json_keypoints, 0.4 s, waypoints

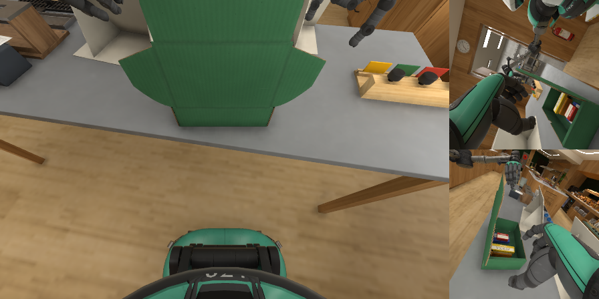R 525 -194 230, -11 33 -94, 39 88 27, 49, tips 15 0 124, 21 93 125, 6 35 72, -10 34 66, -20 35 59. L 519 193 257, 25 -61 -75, 46 76 -46, 41, tips 15 -18 124, 21 -75 125, 4 -75 125, -12 -75 122, -28 -77 109. Base. Head 0 47. Camera 189 0 394, 46 0 -89, 0 -100 0
{"right": {"points": [538.3, -233.8, 342.3, 511.3, -224.6, 220.7, 538.5, -163.3, 239.1], "thumb": [14.9, -0.2, 124.3], "index": [21.2, 93.3, 125.2], "middle": [5.7, 35.3, 72.3], "ring": [-9.5, 34.0, 66.1], "little": [-19.9, 35.1, 58.6]}, "left": {"points": [488.4, 265.8, 347.3, 533.0, 216.3, 242.8, 504.8, 169.5, 271.0], "thumb": [15.2, -18.4, 124.5], "index": [20.7, -74.8, 125.3], "middle": [3.8, -75.1, 125.4], "ring": [-12.3, -75.0, 121.8], "little": [-27.6, -76.8, 109.1]}, "base": [0.0, 0.0, 0.000], "head": [0.001, 0.819]}

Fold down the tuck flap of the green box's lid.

{"right": {"points": [510.9, -223.7, 355.2, 486.0, -210.9, 233.5, 523.1, -155.3, 251.4], "thumb": [14.9, 0.2, 124.4], "index": [21.2, 93.8, 125.2], "middle": [5.6, 35.5, 72.7], "ring": [-9.7, 34.0, 65.7], "little": [-19.6, 35.7, 59.7]}, "left": {"points": [452.3, 268.7, 329.0, 518.6, 187.3, 263.8, 472.2, 156.1, 282.2], "thumb": [14.6, -19.6, 124.6], "index": [20.7, -74.4, 125.8], "middle": [3.8, -73.3, 124.9], "ring": [-12.3, -74.8, 121.7], "little": [-27.7, -76.5, 109.1]}, "base": [-0.3, 0.0, 0.000], "head": [0.003, 0.818]}
